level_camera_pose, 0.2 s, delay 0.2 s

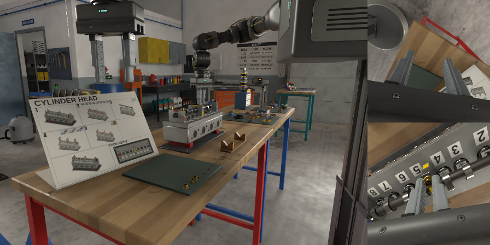R 86 152 1200, -1 100 0, -72 -1 -69, 12. L -129 8 453, 0 100 -1, -97 0 23, 48. Base. Camera 343, 0 21 98, 100 0 0
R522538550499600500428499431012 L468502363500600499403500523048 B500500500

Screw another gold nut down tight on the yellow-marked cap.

R522538550499600500428500430022
